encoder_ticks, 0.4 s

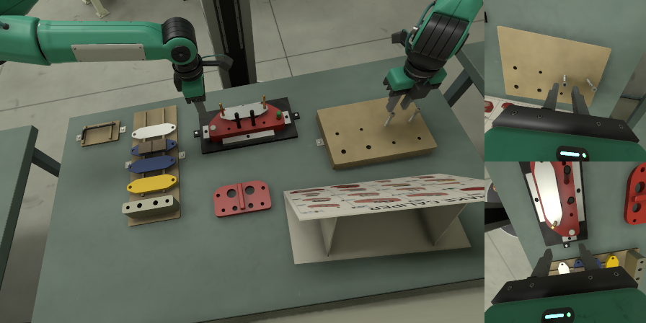R joints 77 46 -107 128 -114 76 4, 399 -173 945, 0 -1 -100, 99 -13 0, 54. L joints 87 52 -115 100 -97 64 -137, 562 316 924, 0 0 -100, 12 99 0, 27. Torso joints 763. Base. Camera 918 -126 1541, -46 2 -89, 25 96 -11
2928,2576,834,3506,753,2913,2088,54,3036,2641,745,3182,943,2773,486,27,763,0,0,2048

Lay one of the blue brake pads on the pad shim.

2924,2738,779,3486,720,2830,1930,54,3036,2641,744,3181,943,2773,486,27,763,0,0,2048
